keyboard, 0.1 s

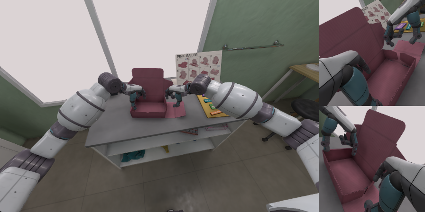R 78 535 507, -21 98 -5, -55 -7 83, 38, tips 22 18 144, 22 98 145, 9 55 93. L -134 527 499, 13 99 -6, -50 1 -87, 59, tips 21 -4 153, 21 -112 155, 9 -54 93. Base. Head -8 49. Camera 635, 0 75 66, 100 0 0

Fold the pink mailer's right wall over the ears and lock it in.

R> d9 f1 s1 k1 e3 j2 L> d4 f4 w6 i1 e3 j1 x1
